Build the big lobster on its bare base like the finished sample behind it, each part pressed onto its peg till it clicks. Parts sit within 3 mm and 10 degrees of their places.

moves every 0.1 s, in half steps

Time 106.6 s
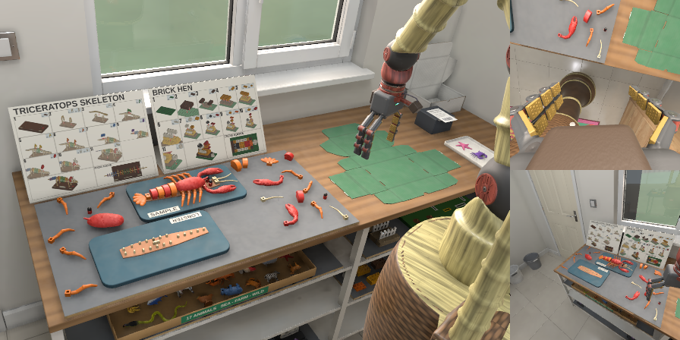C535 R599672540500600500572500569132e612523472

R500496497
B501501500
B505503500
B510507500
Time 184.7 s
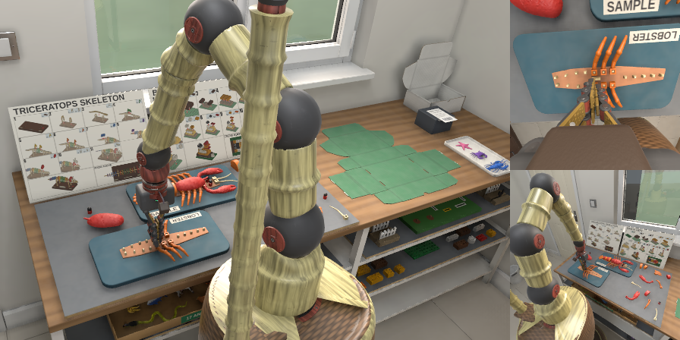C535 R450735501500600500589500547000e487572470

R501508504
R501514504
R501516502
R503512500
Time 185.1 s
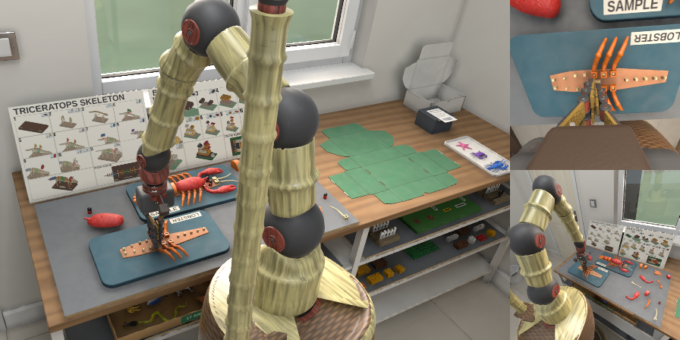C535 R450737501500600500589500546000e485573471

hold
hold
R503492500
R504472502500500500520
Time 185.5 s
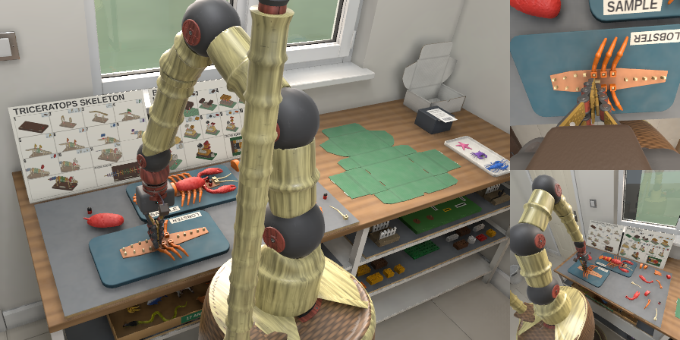C535 R450736502500600500589500546000e485573471

R508446503500504500500
R521432506500512500500
R544448520500530500500
R567476537500548500500
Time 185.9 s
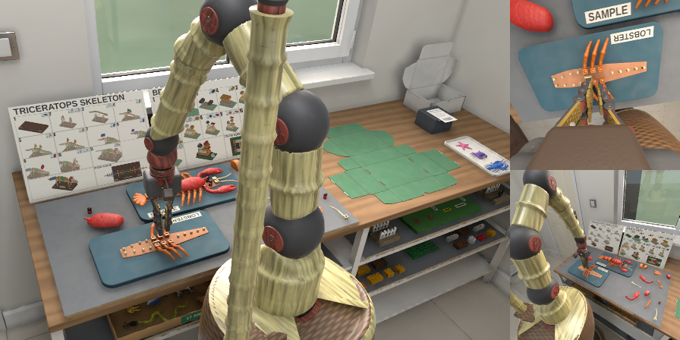C535 R457725504500600500595500532013e494566467

R585492553500562500500
R596498560500572500500
R602498560500578500500
R602498560500578497500
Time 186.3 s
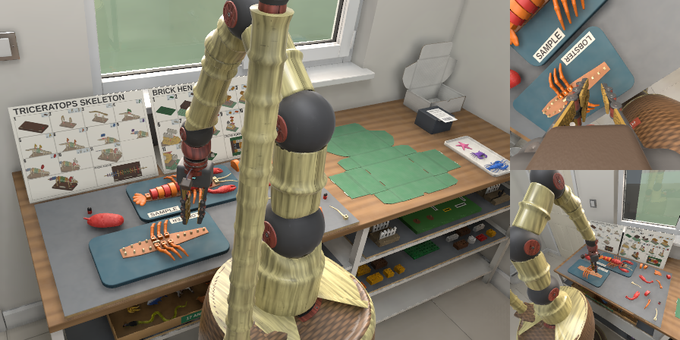C535 R477725517499600500598501479026e504565472

R602498560500578497500
R602498560502578499500
R603498561502578499500
R605498560500578497500
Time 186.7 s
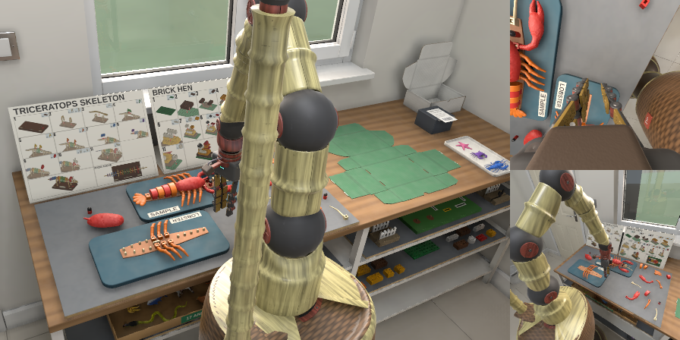C535 R499725529498600499570501428026e515565478

R603498559500576497500
R602498560502574496500
R602498560502574496500
R601498558500574497500
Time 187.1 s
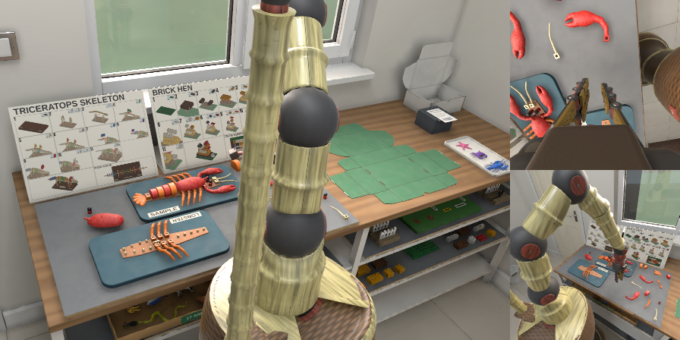C535 R521725542499600499521500402026e525567485

R602498557500572497500
R602496560503570497500
R601496558503568497500
R601498558500568497500
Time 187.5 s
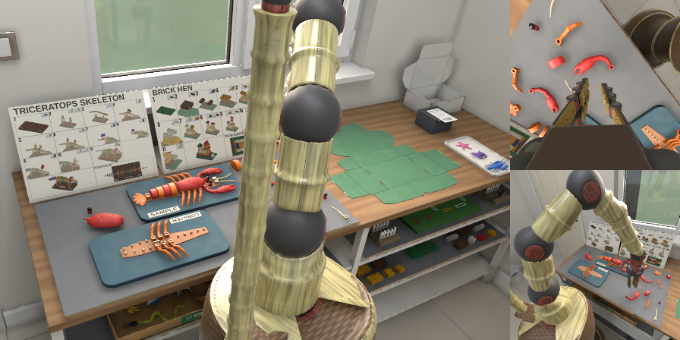C535 R543725555499600500470500405026e536571491

R601498558500566497500
R598498558500564497500
R590498552502556499500
R576504542502546499500
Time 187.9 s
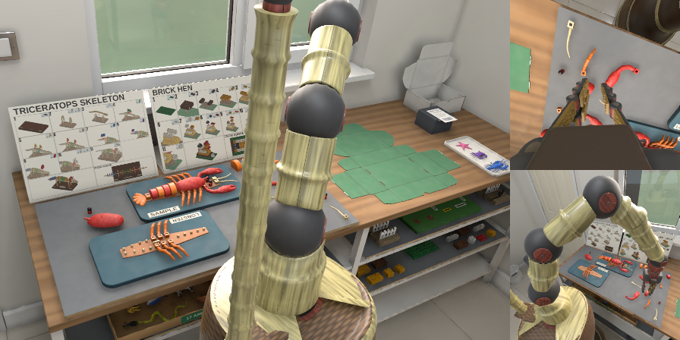C535 R563725566499600499432499427026e547576498

R550520528502532496500
R525538513502516496500
R507540502502506499500
R500530500
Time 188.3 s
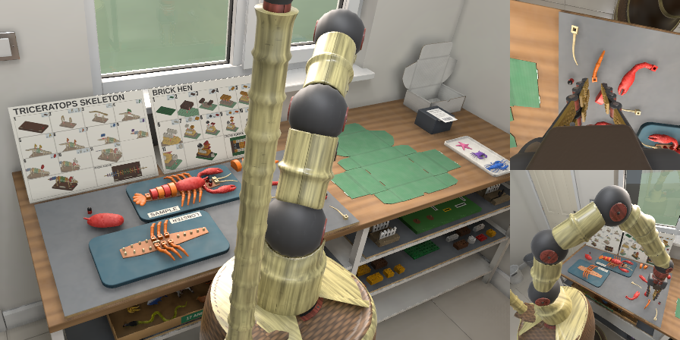C535 R568733569500600500423499436026e551582504

R502514499
R500502497
hold
hold
